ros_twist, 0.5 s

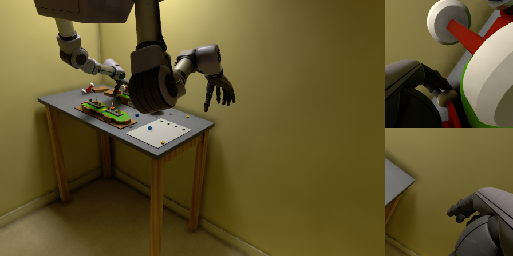R 306 -329 1006, 0 0 -100, 100 0 0, 96, tips 15 -12 123, 26 105 124, 5 106 125, -16 106 122, -40 102 103. L 524 456 811, 1 37 -93, -100 3 0, 80, tips 14 -2 125, 25 -97 126, 5 -97 125, -11 -40 59, -27 -38 54. Base. Camera -538 -778 1348, 76 49 -43, 57 -82 8

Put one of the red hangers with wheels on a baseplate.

right_twist: {linear: {x: 0.000, y: 0.000, z: 0.000}, angular: {x: 0.00, y: 0.00, z: 0.00}}
right_gripper: {position: 0.096}
right_thumb: {thumb_x: 0.000, thumb_y: 0.000, thumb_z: 0.000}
right_index: {index_x: 0.000, index_y: 0.000, index_z: 0.000}
right_middle: {middle_x: 0.000, middle_y: 0.000, middle_z: 0.000}
right_ring: {ring_x: 0.000, ring_y: 0.000, ring_z: 0.000}
right_little: {little_x: 0.000, little_y: 0.000, little_z: 0.000}
left_twist: {linear: {x: -0.013, y: -0.012, z: 0.176}, angular: {x: -0.06, y: 0.00, z: 0.00}}
left_gripper: {position: 0.065}
left_thumb: {thumb_x: 0.000, thumb_y: 0.000, thumb_z: 0.000}
left_index: {index_x: 0.000, index_y: 0.000, index_z: 0.000}
left_middle: {middle_x: 0.000, middle_y: 0.000, middle_z: 0.000}
left_ring: {ring_x: 0.000, ring_y: -0.002, ring_z: -0.003}
left_little: {little_x: 0.000, little_y: -0.004, little_z: -0.007}
cmd_vel: {linear: {x: 0.000, y: 0.000}, angular: {z: 0.000}}
